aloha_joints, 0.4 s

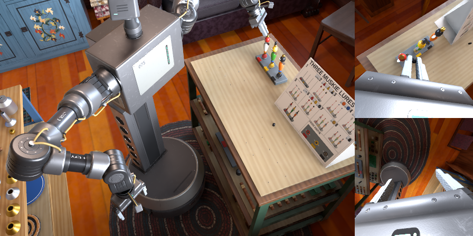R joints -41 122 21 131 -57 3 149, 365 -430 241, 0 0 -100, 0 -100 0, 110. L joints 63 122 -92 114 -29 0 -85, 259 688 237, 52 10 -85, 20 -98 1, 12. Torso joints 807. Base. Camera 857 -604 1355, -44 41 -80, 76 64 -9
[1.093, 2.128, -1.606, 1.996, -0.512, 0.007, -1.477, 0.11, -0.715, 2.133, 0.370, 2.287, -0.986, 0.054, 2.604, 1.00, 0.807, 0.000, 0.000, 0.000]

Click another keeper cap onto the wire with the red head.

[1.094, 2.098, -1.628, 1.905, -0.501, -0.005, -1.428, 0.00, -0.716, 2.132, 0.369, 2.287, -0.986, 0.052, 2.603, 1.00, 0.808, 0.000, 0.000, 0.000]
